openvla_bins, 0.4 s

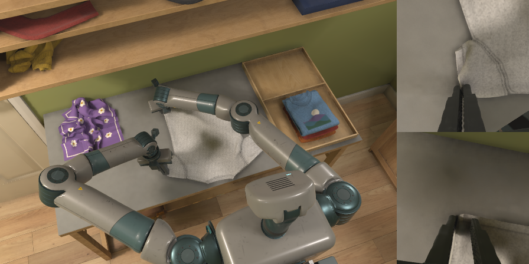R -155 -105 1637, -6 15 99, 95 -31 11, 26. L -139 167 1475, 21 48 85, 98 -10 -19, 4. Base. Camera 2191, -1 -49 -87

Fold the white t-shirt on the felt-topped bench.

133 127 130 128 128 127 27 128 128 128 128 128 128 11 128 128 128
